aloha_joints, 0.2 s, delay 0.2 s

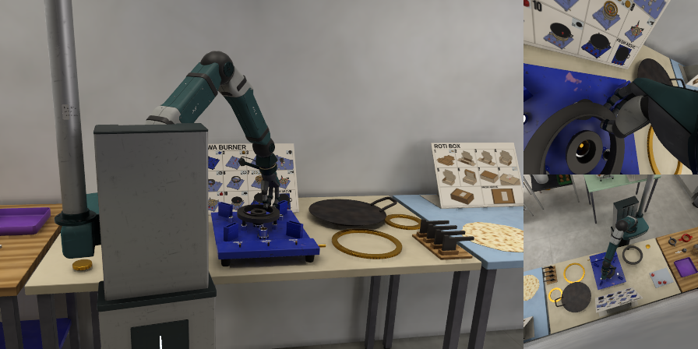R joints 54 43 101 16 -6, 392 -435 919, -22 19 -96, 63 -72 -28, 18, tips 12 32 123, 24 65 126, 2 65 126. Torso joints 708. Base. Camera -1115 63 1464, 92 -29 -26, -29 -96 3
[0.941, 0.744, 1.765, 0.271, -0.107, 0.19, 0.012, 0.032, 0.123, 0.024, 0.065, 0.126, 0.002, 0.065, 0.126, 0.708, 0.000, 0.000, 0.000]

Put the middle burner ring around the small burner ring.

[0.940, 0.742, 1.755, 0.295, -0.108, 0.03, 0.018, 0.065, 0.107, 0.021, 0.041, 0.116, 0.003, 0.052, 0.121, 0.708, 0.000, 0.000, 0.000]
